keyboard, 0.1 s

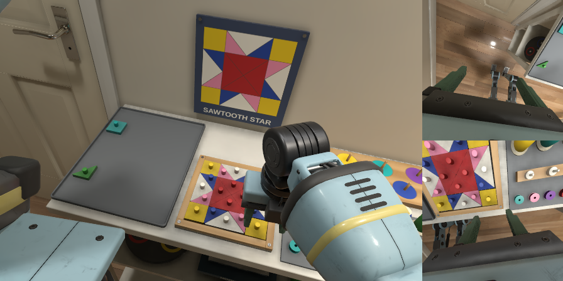R 134 491 279, 0 100 0, 99 0 -16, 57. L -541 338 476, 0 100 0, 99 0 -14, 110. Camera 579, 4 70 71, 100 -6 0

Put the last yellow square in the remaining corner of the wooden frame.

R> d1 r18 s12 z26
